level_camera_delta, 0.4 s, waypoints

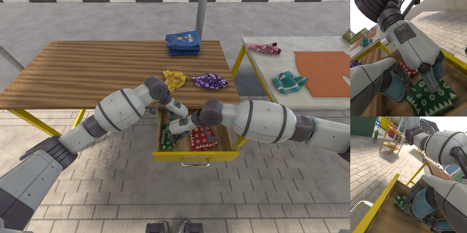R 5 643 305, -12 99 3, -99 -12 4, 0, tips 24 51 151, 30 71 155, 6 71 154. L 5 644 391, -13 99 -2, -99 -12 4, 0, tips 22 -52 151, 31 -70 154, 6 -67 152. Base. Head 0 56. Camera 1407, 0 83 56, 100 0 0

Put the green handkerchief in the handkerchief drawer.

R523514500500500505500t501520492i499482493m500493497 L523515500501500504500t502481492i498516494m500504498 B500500500 E500500
